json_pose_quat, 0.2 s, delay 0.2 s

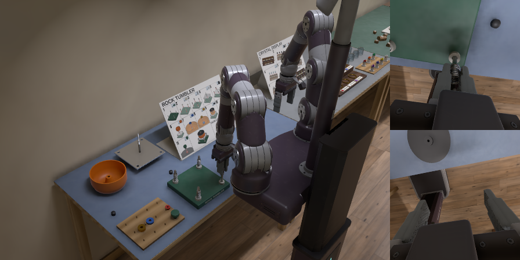R 282 -344 306, -1 0 -100, 0 -100 0, 94. L 333 -1 109, 2 0 -100, -4 -100 0, 17. Base. Camera -487 1011 1219, 57 -59 -57, -71 -70 0
{"right": {"position": [0.282, -0.344, 0.306], "rotation": [0.002, -1.000, 0.000, 0.004], "gripper": 0.094}, "left": {"position": [0.333, -0.001, 0.109], "rotation": [0.001, 1.000, -0.018, 0.008], "gripper": 0.017}, "base": [0.000, 0.000, 0.000]}

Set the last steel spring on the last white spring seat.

{"right": {"position": [0.283, -0.344, 0.306]}, "left": {"position": [0.333, 0.000, 0.105], "rotation": [0.001, 1.000, -0.019, 0.010], "gripper": 0.010}}
